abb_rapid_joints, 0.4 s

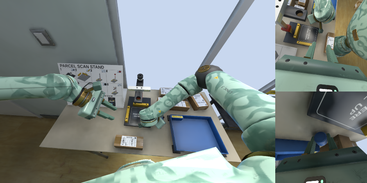R joints 84 22 -128 114 -163 112 -43, 352 -209 21, 22 -52 -83, 92 39 0, 37. L joints 108 45 -116 124 128 -44 144, 345 55 221, -17 -62 -77, -96 29 -2, 35. Torso joints 359. Base. Head -12 49. Camera 135 -16 592, 64 -13 -76, -20 -98 0
T_ROB_R: MoveAbsJ [83.8,21.7,-128.2,113.8,-162.6,112.1,-43.4], vmax, fine, tool0;
T_ROB_R: g_MoveTo 36.6;
T_ROB_L: MoveAbsJ [108.4,44.6,-116.4,124.2,127.8,-43.9,144.1], vmax, fine, tool0;
T_ROB_L: g_MoveTo 35.5;
Set_torso [359.3];
Set_base [0.0,0.0,0.0];
Set_head [-11.6,49.5];

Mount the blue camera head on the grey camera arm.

T_ROB_R: MoveAbsJ [92.5,28.3,-121.7,124.5,-155.9,113.0,-44.3], vmax, fine, tool0;
T_ROB_R: g_MoveTo 26.8;
Set_base [-0.1,-0.1,0.0];
